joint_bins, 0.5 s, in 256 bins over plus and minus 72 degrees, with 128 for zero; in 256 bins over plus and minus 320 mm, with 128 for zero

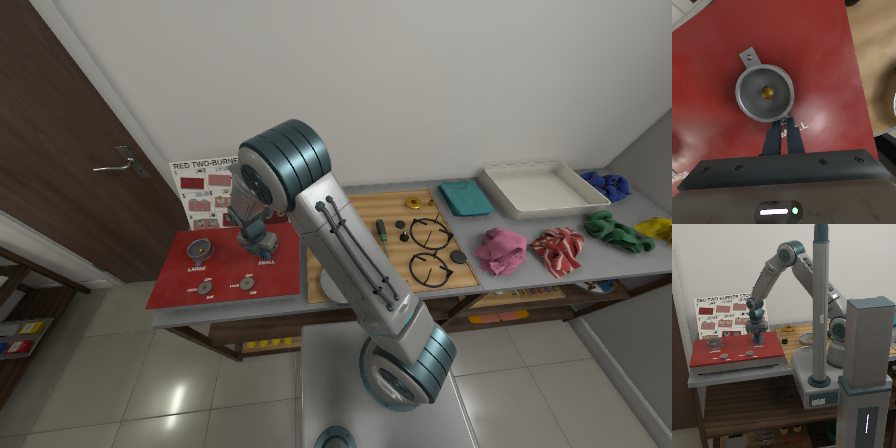R joints -44 39 -1 105 1 36 63, 420 351 91, -1 0 -100, -34 -94 0, 8. Torso joints 554. Base. Camera 0 144 760, 63 -6 -78, -9 -100 0

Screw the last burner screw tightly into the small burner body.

121 129 119 127 136 128 154 0 128 128 128 128
